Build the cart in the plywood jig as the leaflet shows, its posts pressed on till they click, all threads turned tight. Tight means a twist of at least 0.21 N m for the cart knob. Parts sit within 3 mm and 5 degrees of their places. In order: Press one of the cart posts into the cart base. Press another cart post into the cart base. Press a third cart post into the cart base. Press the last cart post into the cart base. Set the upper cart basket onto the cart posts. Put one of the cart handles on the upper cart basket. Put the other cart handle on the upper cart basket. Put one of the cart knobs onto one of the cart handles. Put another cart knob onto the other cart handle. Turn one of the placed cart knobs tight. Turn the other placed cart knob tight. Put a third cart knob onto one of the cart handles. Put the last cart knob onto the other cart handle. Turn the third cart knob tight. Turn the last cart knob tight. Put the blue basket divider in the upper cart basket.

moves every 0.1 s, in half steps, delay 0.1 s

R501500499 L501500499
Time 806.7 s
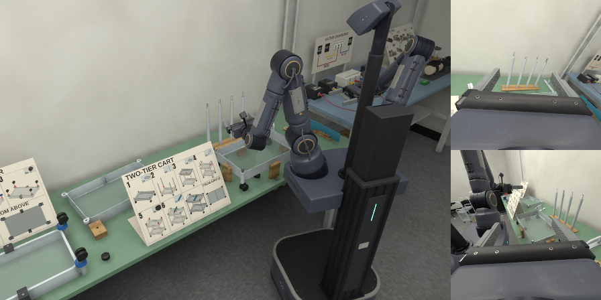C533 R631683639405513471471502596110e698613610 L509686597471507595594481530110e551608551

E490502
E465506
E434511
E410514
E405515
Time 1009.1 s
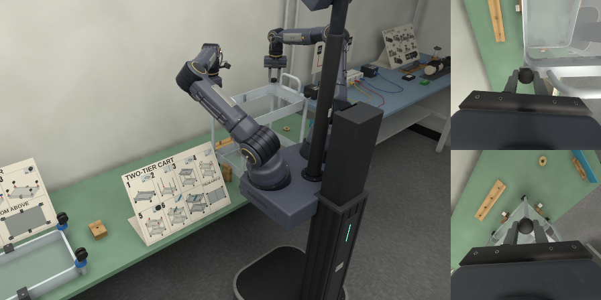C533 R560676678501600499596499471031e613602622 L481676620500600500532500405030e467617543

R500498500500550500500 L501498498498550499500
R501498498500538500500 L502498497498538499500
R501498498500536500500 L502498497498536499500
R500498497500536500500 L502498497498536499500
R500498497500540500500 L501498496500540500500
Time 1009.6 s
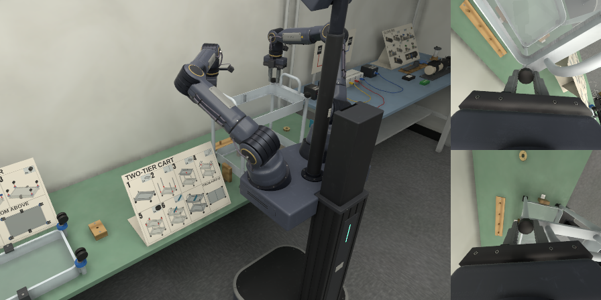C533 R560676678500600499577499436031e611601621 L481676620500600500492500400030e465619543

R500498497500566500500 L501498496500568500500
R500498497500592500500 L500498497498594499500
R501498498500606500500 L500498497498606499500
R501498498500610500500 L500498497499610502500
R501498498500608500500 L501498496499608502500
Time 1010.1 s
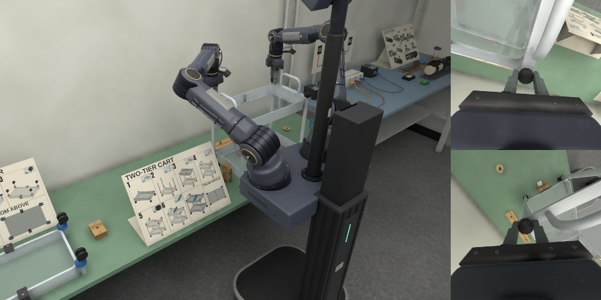C533 R560676678500600499514499401031e609600619 L482676620501600500427500432030e463622544

R500498497500600500512 L501498496500600500512
R500498497500564500500 L501498496500564500500
R501498496500524500500 L500498497499524502500
L500498497499506502500
R501498498500500500500
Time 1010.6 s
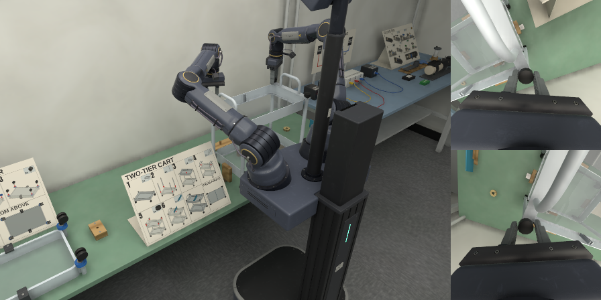C533 R560676678499600500456499410043e607598617 L481676620500600499401500486042e462626545

hold
hold
hold
hold
R501498496500460500500 L501498496500472500500
R501498496500418500500 L501498496500444500500
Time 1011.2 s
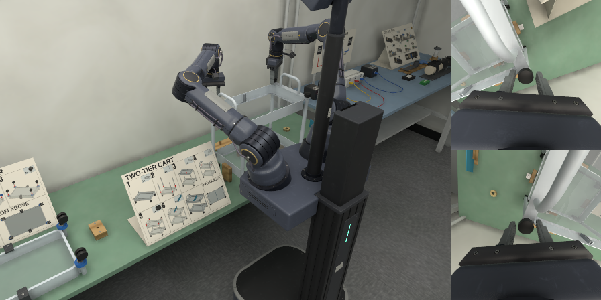C533 R560676678499600499466499406043e607598618 L481676620500600499402499478042e462625544

R501500498500402500500 L501500498500434500500
R501498498500402500500 L501500498503434500500
R500498497500404500500 L501498498503434500500
R500498497502404501500 L501498496500434500500
R500498497502402501500 L500498497500434500500
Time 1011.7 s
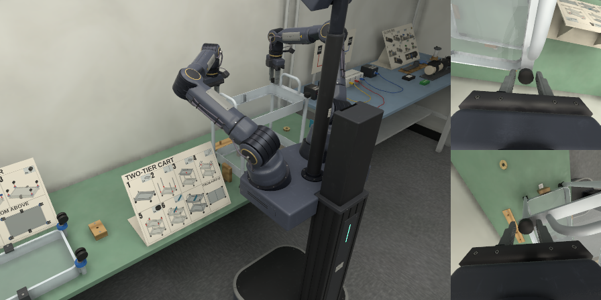C533 R560676678500600499553499415043e610601620 L482676620500600500434500425042e464622544

R501498498500402500500 L501498498500434500500
R501498498500402500500 L501498498500434500500
R501500498500402500500 L500498497500434500500
R502498497502404501500 L500498497500434500500
R500498497502402501500 L500500497502434501500
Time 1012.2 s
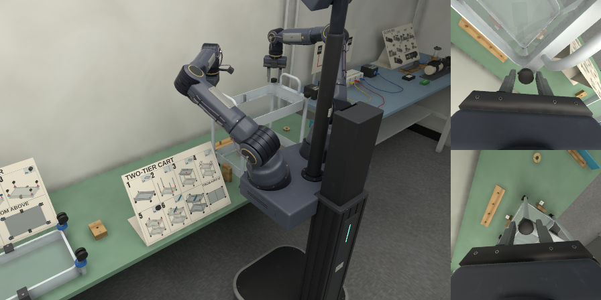C533 R560676678500600499600500492043e614603622 L481676620500600499491499400042e466619543

R500498497500404500500 L502500497502434501500
R500498497500402500500 L501498498500432500500
R501498498500404500500 L500498497500434500500
R501500498500410500460 L500498497500440500460
R500498497502442501460 L500498497500462500460
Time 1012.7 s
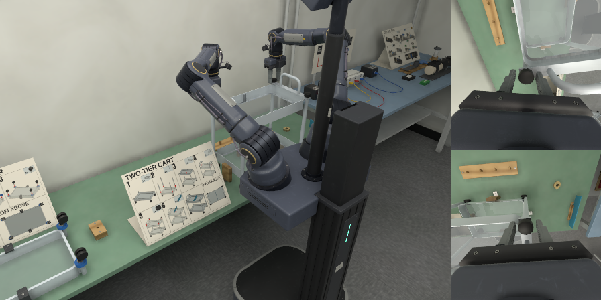C533 R560676678501600500569500573043e616606625 L481676620500600499549499413042e468616543

R501498496502476501460 L501498498501484498460
R501498496500496500500
R500498497500500500468 L500498497502500501468
hold
hold
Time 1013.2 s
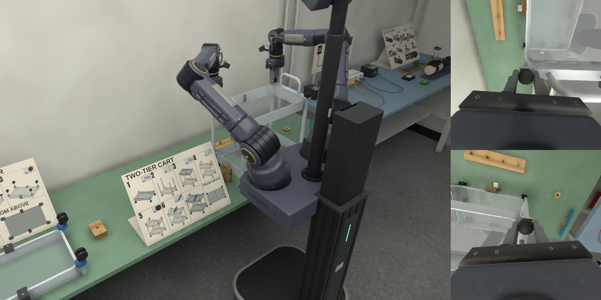C533 R560676678500600500561500580031e617606625 L482676620501600500556499417031e468615543

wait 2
R500498497500538500500
R500498497500576500500
R500498497500590500500
R500498497500592500500 L500498497500502500500
R500498497500590500500
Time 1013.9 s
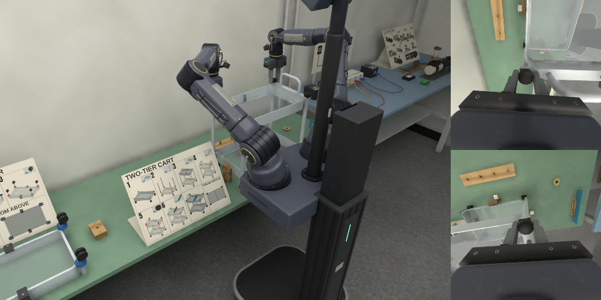C533 R560676678500600500593500537031e615604623 L482676620501600500555499417031e468615543

R500498497500588500500 L500498497502504501500
R500498497500570500500 L500498497500518500500
R500498497500550500500 L500498497500530500500
R500498497500540500500 L500498497500536500500
R500498497500536500500 L500498497500538500500
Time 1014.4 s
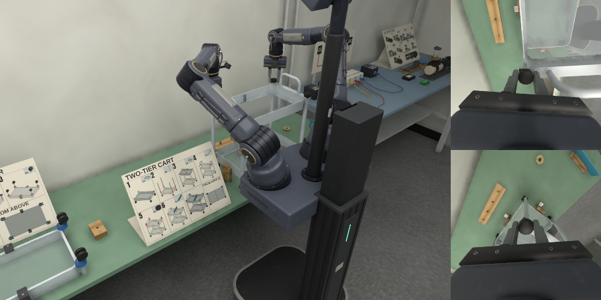C533 R560677678500600500597500477031e613602622 L482676620500600500544500410031e467616543

R500498497500538500500 L500498497500538500500
R500498497500538500500 L500498497500538500500
R500498497500536500500 L500498497500538500500
R500498497500536500500 L500498497500538500500
R500498497500538500500 L500498497500538500500
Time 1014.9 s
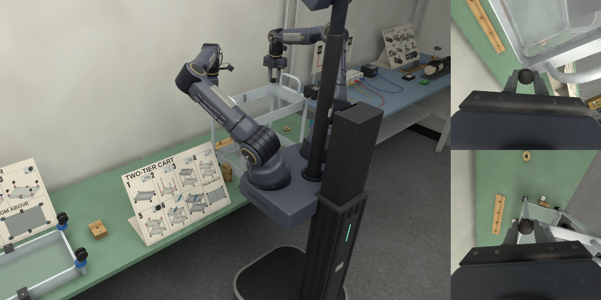C533 R560677678500600500581500442031e611601621 L482676620500600500507500400031e466618543

R500498497500538500500 L500498497500536500500
R500498497500538500500 L500498497500536500500
R500498497500538500500 L500498497500538500500
R500498497500538500500 L500498497500538500500
R500498497500536500500 L500498497500536500500
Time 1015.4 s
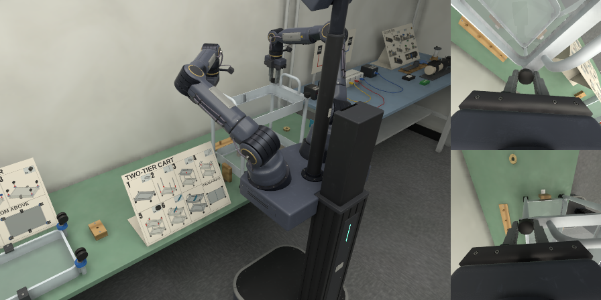C533 R560677678500600500556500417031e610600620 L482676620500600500473500404031e465620543

R500498497500528500500 L500498497500528500500
R500498497500520500500 L500498497500520500500
R501498498500514500500 L501498498500516500500
R501498498500514500500 L502498497500514500500
R501498498500514500500 L502498497500514500500
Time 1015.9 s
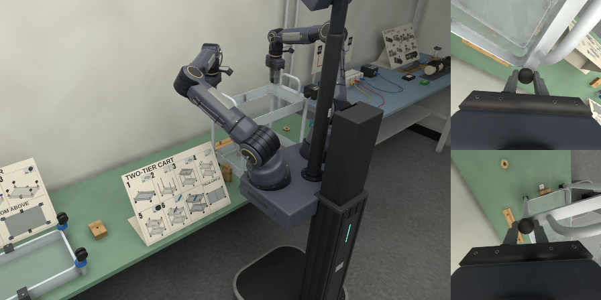C533 R560677678500600499539499408031e610600620 L481676620500600500453500412031e464621543

R501498498500514500500 L500498497500514500500
R501498498500514500500 L500498497500514500500
R500498497500514500500 L500498497500514500500
R500498497500514500500 L500498497500514500500
R500498497500514500500 L500498497500514500500
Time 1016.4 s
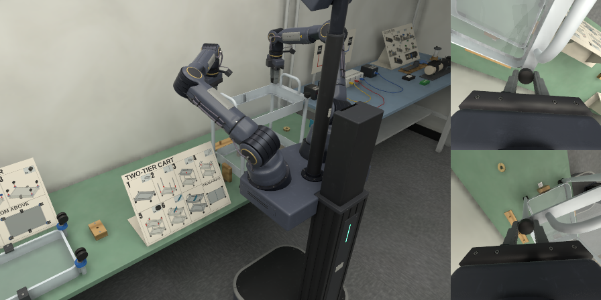C533 R560677678500600499527499404031e609600619 L481676620500600500443500418031e464621543

R500498497500514500500 L502498497500514500500
R501498498500514500500 L502498497500514500500
R501498498500524500500 L502498497500524500500
R501498498500532500500 L502498497500532500500
R501498498500528500500 L501498496500528500500
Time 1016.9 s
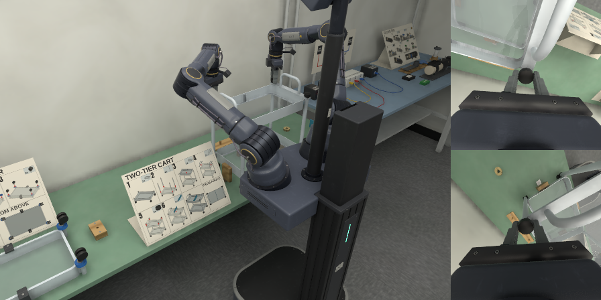C533 R560677678500600499514499401031e609599619 L481676620500600500433500426030e464622544

R500498497500498500500 L500498497500498500500
R500498497
hold
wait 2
R500498497500498500515 L501498498500498500515
hold
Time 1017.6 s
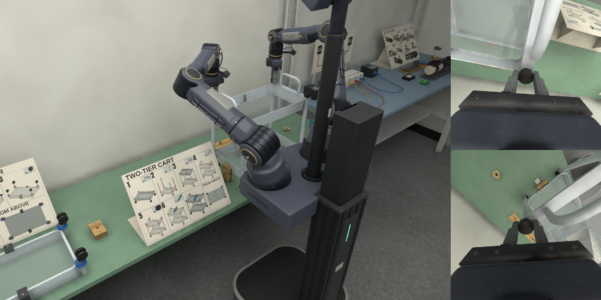C533 R560677678500600499508499400031e608599619 L481676620500600500428500430030e464622544

hold
hold
hold
hold
hold
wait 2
